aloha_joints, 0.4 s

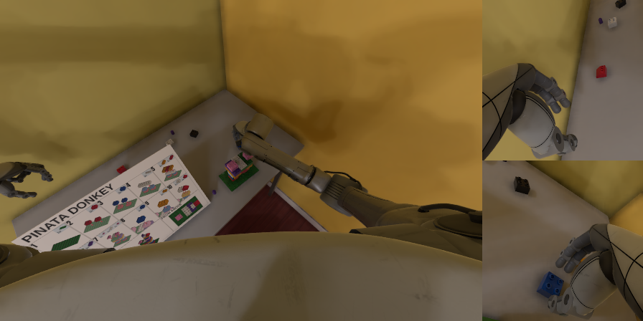R joints 26 19 -48 98 13 -68 33, 606 -35 40, -1 0 -100, 90 44 -1, 44, tips 14 21 134, 26 80 135, 7 81 135, -11 43 72. L joints 37 110 -101 103 39 18 45, 385 664 160, 0 0 -100, -96 27 0, 42, tips 14 -21 134, 26 -79 135, 7 -80 135, -11 -44 71. Torso joints 791. Base. Camera 120 -1 713, 50 -4 -87, -7 -100 0
[0.654, 1.928, -1.757, 1.792, 0.678, 0.314, 0.791, 0.40, 0.014, -0.021, 0.134, 0.026, -0.079, 0.135, 0.007, -0.080, 0.135, -0.011, -0.044, 0.071, 0.459, 0.336, -0.837, 1.710, 0.233, -1.178, 0.576, 0.42, 0.014, 0.021, 0.134, 0.026, 0.080, 0.135, 0.007, 0.081, 0.135, -0.011, 0.043, 0.072, 0.791, 0.000, 0.000, 0.000]

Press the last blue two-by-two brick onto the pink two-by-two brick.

[0.655, 1.928, -1.757, 1.792, 0.677, 0.315, 0.792, 0.41, 0.013, -0.022, 0.134, 0.026, -0.080, 0.135, 0.007, -0.080, 0.135, -0.011, -0.044, 0.071, 0.451, 0.332, -0.853, 1.671, 0.217, -1.132, 0.583, 0.42, 0.014, 0.021, 0.134, 0.025, 0.081, 0.135, 0.007, 0.082, 0.135, -0.011, 0.043, 0.072, 0.791, 0.000, 0.000, 0.000]
